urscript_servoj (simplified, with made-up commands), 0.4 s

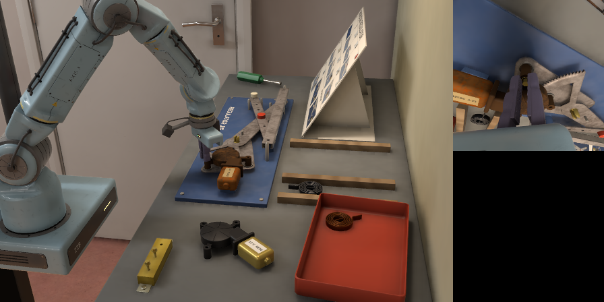R joints -11 33 30 117 -38 43 8, 426 250 55, 0 0 -100, -64 77 0, 9. Torso joints 572. Base. Camera 769 -1006 727, -19 87 -46, 98 20 -4
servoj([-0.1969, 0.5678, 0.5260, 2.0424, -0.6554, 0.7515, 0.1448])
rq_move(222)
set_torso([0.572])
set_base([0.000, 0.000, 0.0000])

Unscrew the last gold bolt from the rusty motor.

servoj([-0.0711, 0.6122, 0.6892, 2.0444, -0.8182, 0.8082, -0.4597])
rq_move(255)
set_base([0.000, 0.000, 0.0001])
